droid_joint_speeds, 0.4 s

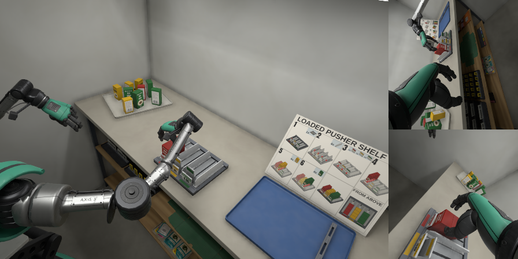R joints 91 71 -65 68 121 -82 -68, 558 -427 131, 12 10 -99, 43 89 14, 54, tips 14 12 124, 23 81 125, 6 81 126, -10 42 57, -21 39 52. L joints 73 28 -43 118 70 -87 -24, 464 -10 163, 40 0 -92, 0 100 0, 51, tips 15 -14 125, 24 -79 126, 6 -80 126, -10 -40 66, -22 -39 59. Torso joints 188. Base. Camera -131 -735 772, 77 22 -60, 31 -95 6

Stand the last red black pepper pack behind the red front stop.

[0.13, -0.06, 0.07, -0.07, -0.07, -0.15, 0.09, 0.46, 0.001, 0.008, 0.000, 0.003, -0.004, 0.000, 0.000, -0.003, -0.001, 0.000, -0.006, 0.010, -0.002, 0.003, 0.009, 0.00, 0.00, 0.00, 0.00, 0.00, 0.00, 0.00, 0.48, 0.000, 0.000, 0.000, 0.000, 0.000, 0.000, 0.000, 0.000, 0.000, 0.000, 0.000, 0.000, 0.000, 0.000, 0.000, 0.000, 0.000, 0.000, 0.000]
